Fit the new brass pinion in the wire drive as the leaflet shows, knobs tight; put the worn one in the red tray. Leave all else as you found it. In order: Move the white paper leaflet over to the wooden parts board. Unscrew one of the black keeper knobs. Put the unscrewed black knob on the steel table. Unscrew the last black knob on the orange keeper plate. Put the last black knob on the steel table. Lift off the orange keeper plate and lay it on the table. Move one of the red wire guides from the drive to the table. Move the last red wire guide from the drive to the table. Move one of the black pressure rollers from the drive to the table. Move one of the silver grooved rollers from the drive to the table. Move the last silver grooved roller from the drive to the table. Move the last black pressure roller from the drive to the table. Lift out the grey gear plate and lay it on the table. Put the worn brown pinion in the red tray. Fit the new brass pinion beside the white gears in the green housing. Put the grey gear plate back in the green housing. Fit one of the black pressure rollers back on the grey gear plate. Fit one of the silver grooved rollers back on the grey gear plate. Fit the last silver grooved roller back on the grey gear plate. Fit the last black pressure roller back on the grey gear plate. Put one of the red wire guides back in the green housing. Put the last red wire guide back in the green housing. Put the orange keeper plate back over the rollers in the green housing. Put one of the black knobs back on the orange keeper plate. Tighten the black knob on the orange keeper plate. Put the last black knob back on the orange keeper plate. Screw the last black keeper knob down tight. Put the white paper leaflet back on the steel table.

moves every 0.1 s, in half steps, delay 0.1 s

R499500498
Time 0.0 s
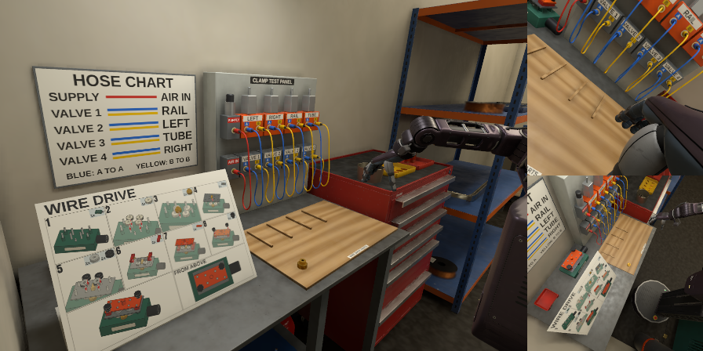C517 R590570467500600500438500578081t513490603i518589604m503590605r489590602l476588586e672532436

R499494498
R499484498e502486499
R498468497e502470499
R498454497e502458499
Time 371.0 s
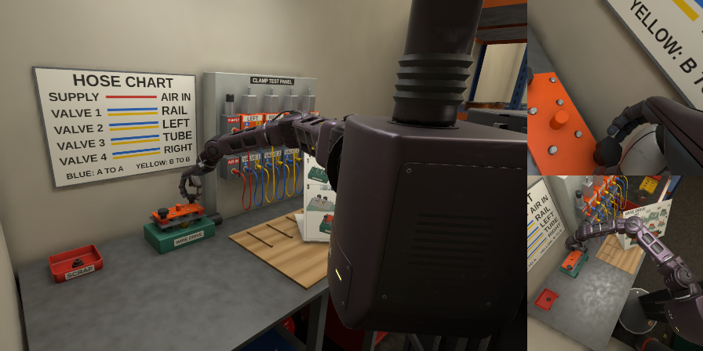C517 R443592481500600500411500546036t513515604i520564606m505563606r492534555l482532550e523528446

R500498497500504500500t500505500i500493500m500494500
R500500497500506500500t500504500i500493500m500494500
R502500496500510500500t500499500i500498499m500499499
R502500496502518499500t500505499i500497499m500497499
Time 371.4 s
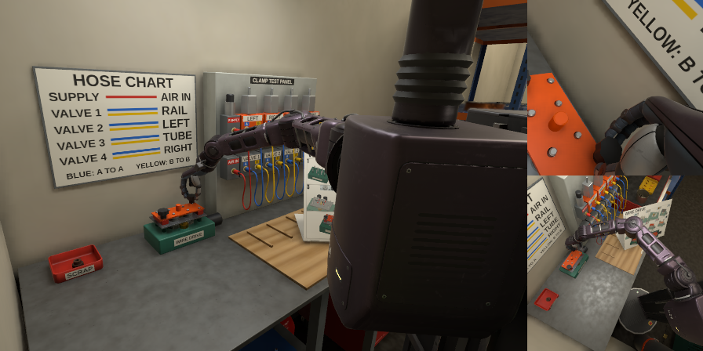C517 R442592481500600500413500549027t512518605i520557606m506558606r492534555l482532550e523528446

R503500498500538497500t501511497i499495498m500495497r500500498l500501498
R503498498500562500500t501514497i499492498m499492497l501500498
R502498496500586500500r500500498
R500498497500604500500i499491498m499491498r500500498l501500498
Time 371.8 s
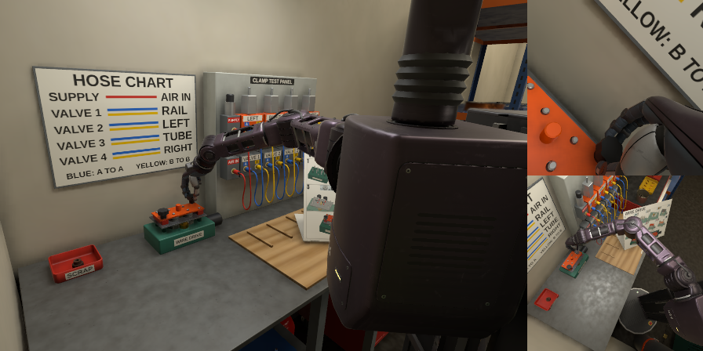C517 R443592481500600500432500573025t512520604i520557605m505558605r492534553l483533548e522527446

R502498499502616499500r500500498
R502498499502618499500r500500498l500500498
R502498496502618499500m500493497r500500498l500500498e389496451
R502498496500610500500
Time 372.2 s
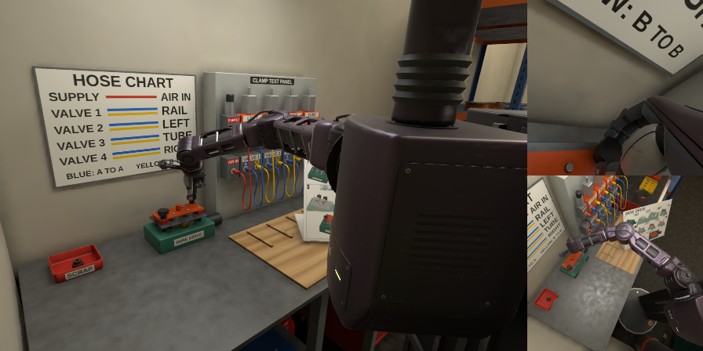C517 R443592481500600500501500600024t512520604i521556605m505557606r492534551l483533546e509528441

R502496496503574500500r500500498l500501498
hold
R504498495500506500500
Rt503513497i498493498m500493498r500501498l500501499
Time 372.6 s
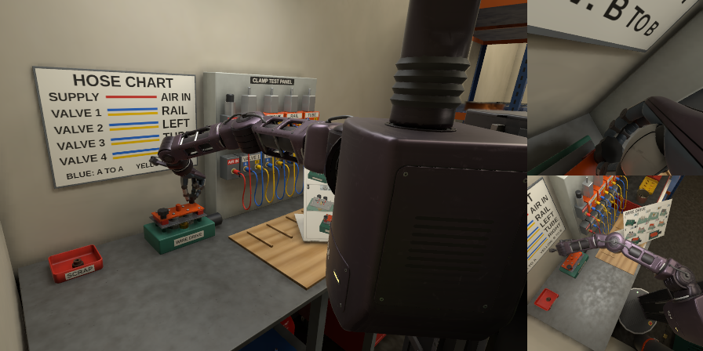C517 R443592481500600500543500590024t511520604i521556605m505557605r492534549l482533544e494529433

hold
R501498494500496500500t501507499i499496499m500497499r500500499
R502498496500490500500t499500500i500499500m500500499r500499501l500499501
R502498496500474500500t499497500i500501500m500502500
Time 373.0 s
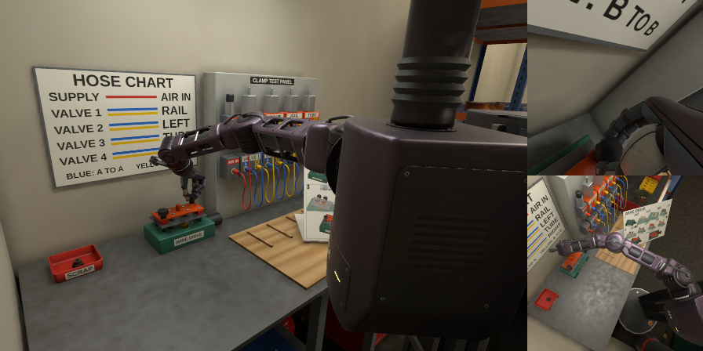C517 R443592481500600500542500591025t512520604i520557606m505558606r492535548l482534543e494529433

R502498496500452500500t499495500i500503500m500504500
R502498496500426500500t500494500i500507500m500506500r500500502l500500501
R502498499500402500500t500496500i500507499l500500503
R503498498498386501500t501499500i499504500m500503500r500501504
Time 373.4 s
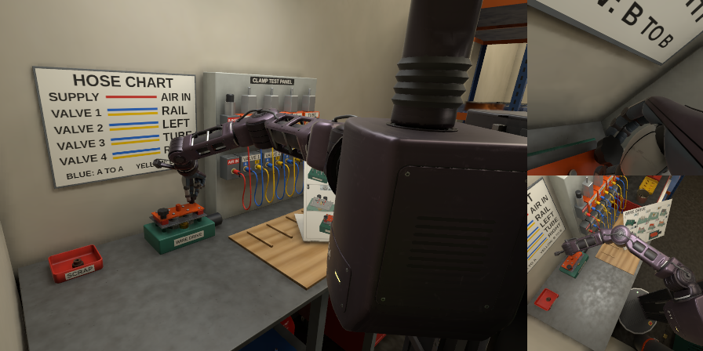C517 R443592481500600500505500600035t512515604i521562606m505563605r492534550l482533545e502527438

R503498498498380501500r500500503l500500501e589498533
R503498498498386501500r500500503l500500502
R500498497501402502500i500499500l500500502
R502498499501414502500r500500502
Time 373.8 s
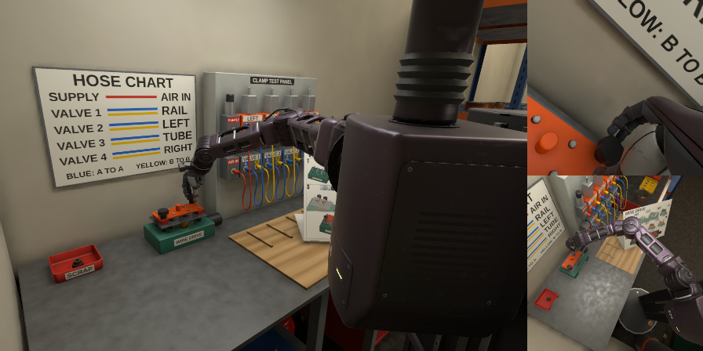C517 R443592481501600499434501575038t512515604i520565606m505565605r492534553l482533547e519526445

R500496500500436503500
R500496500500464503500l501500501
Rl501500501
hold
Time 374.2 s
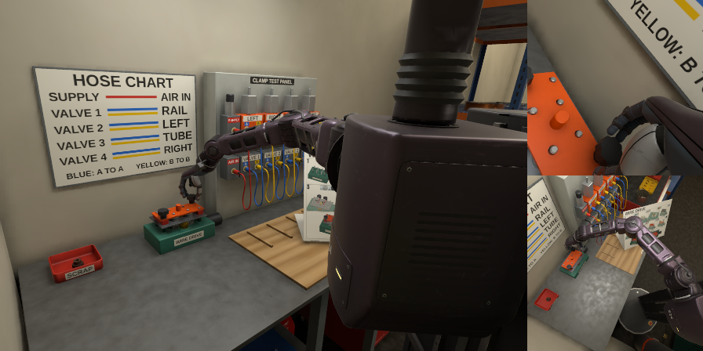C517 R443592481500600500411500545037t513515604i520564606m505565605r492534555l482533549e522527446

Rl500500501
Rt500505500i500494500m500495500
R502498499500502500500
Rt500505500i500494500m500495500
R500498497500504500500t500504500i500494500m500495500
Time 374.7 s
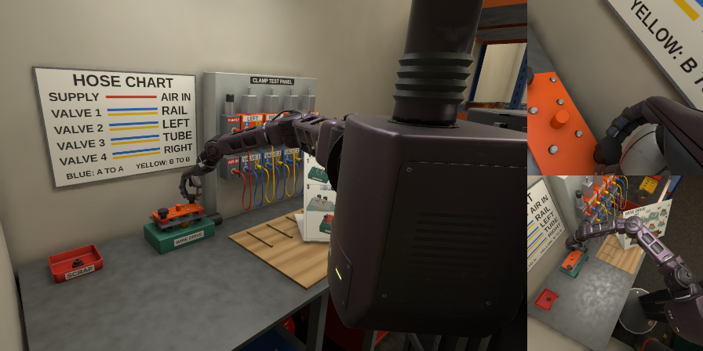C517 R443592481500600500411500546030t513518604i520560606m505561605r492534555l482533550e523527446

R500500497500506500500t500499500i500498500m500495500
R500500497500512500500m500495500
R502500496500520500500t500504499i499496499m500499499
R502500496502538499500t501511498i499494498m500497498r500500499l500500499
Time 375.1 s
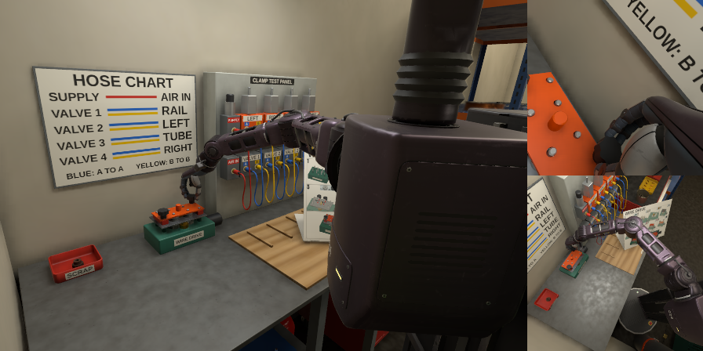C517 R443592481500600500413500550027t512518605i520558606m505557606r492534555l482533550e522527446

R502498496502560499500t501514497i499492498m500494497r500500497l501500498
R502498496500586500500t502514497i499492498m500492497
R500498497500604500500t502512497i499491498l501500498
R500498497500616500500r500500498l500500498
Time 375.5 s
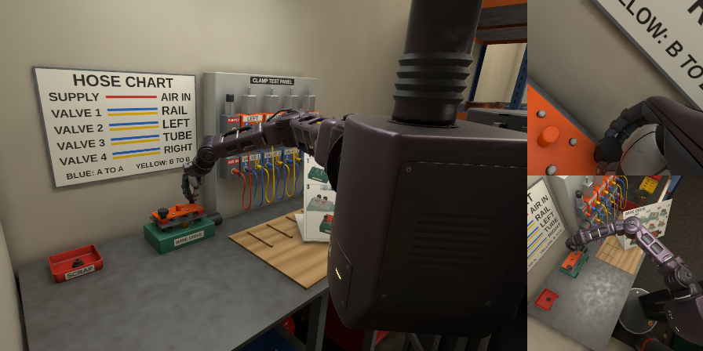C517 R443592481500600500438500578024t512520604i520557605m505558605r492534553l483533548e520527445

R500498497502618499500r500500498l500500498e401492464
R500498497502618499500t502513497m500493498r500500498l500500498
R500496497502610499500
R501498494500574500500i498493498m500494498r500500498l500500498
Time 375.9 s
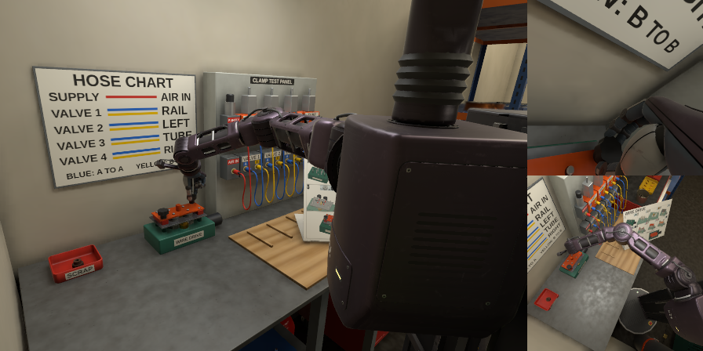C517 R443592481500600500511500599024t512519604i521556605m505557605r492534551l482533546e503526439

hold
R502498496500508500500
Rr499501498l500501499
R501498494500500500500
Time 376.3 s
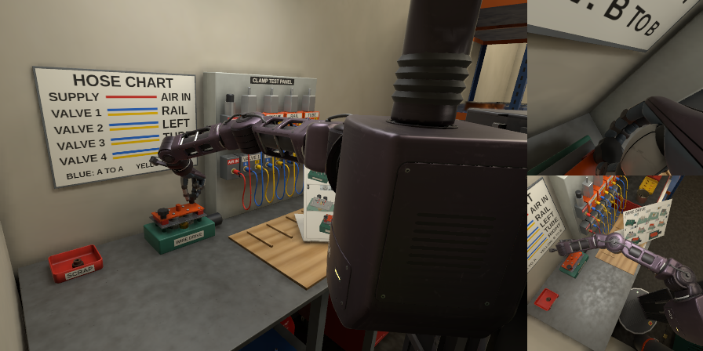C517 R443592481500600500542500591024t511520604i520556605m506557605r492534549l482533544e493529433

R501498494500496500500t501507499i500496499m500497499r500500499
R502498496500490500500t500499500i500499500m500499500r501499501l500499501
R502498496500476500500t500497500i500502500m500502500
R502498496500454500500t500495500i499504500m500504500
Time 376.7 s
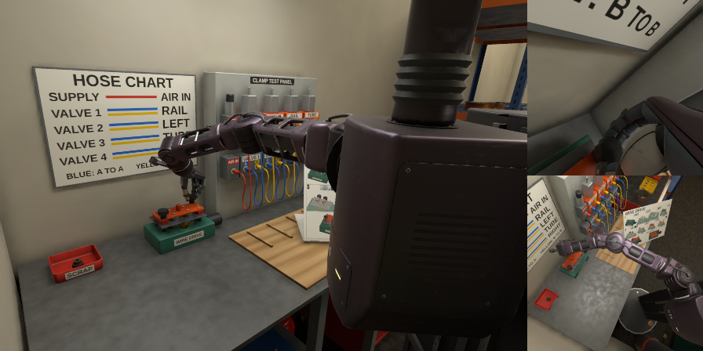C517 R443592481500600500540500592025t512519604i520557606m506558605r492534548l482534544e494529433

R500498497498426501500t500494500i499507500m500506500r500500502l500500501
R502498499498402501500t500497500i500507499m500506499l500500502
R503498498498386501500i500504500m500503500r499501504l500500503
R503498498498378501500i500501500r499500504l500500502
